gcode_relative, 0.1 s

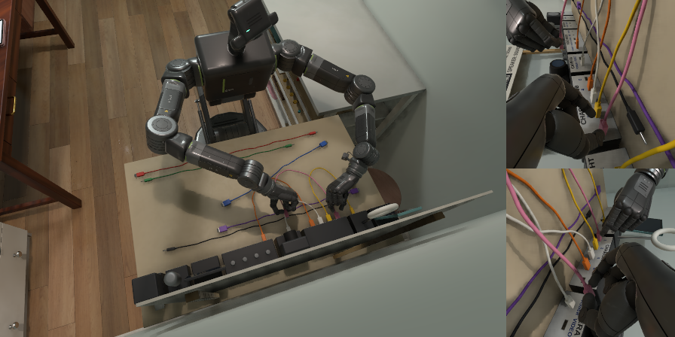R 694 13 78, 66 1 -75, -2 100 -1, 2, tips 17 33 107, 18 57 108, 7 45 63, -10 43 56, -22 42 50. L 721 210 50, 76 -12 -64, 8 99 -9, 9, tips 16 -30 124, 15 -65 126, 6 -43 68, -10 -41 60, -21 -40 54. Base. Camera 896 -228 997, -39 18 -90, 30 95 6

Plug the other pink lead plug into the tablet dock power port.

T1 G91 G1 X-0.4 Y12.4 Z1.3 A-0.2 B0.0 C-1.5 S0.0
T2 G91 G1 X-5.8 Y7.5 Z8.7 A0.6 B-0.2 C-1.0 S9.4
T2 M100 (little) -0.7 -0.1 2.3
